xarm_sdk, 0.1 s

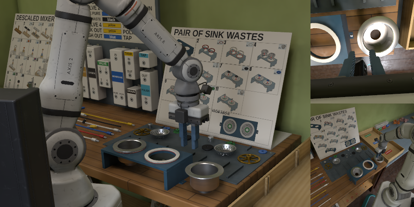R 299 -285 140, 0 0 -100, -40 -92 0, 28. Camera -828 -525 618, 92 27 -29, 27 -96 -5
arm.set_servo_cartesian([299.3, -285.0, 139.8, 179.9, -0.3, -23.5])
arm.set_gripper_position(214)

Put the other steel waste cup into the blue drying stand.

arm.set_servo_cartesian([305.0, -285.0, 114.7, 179.9, -0.3, -23.5])
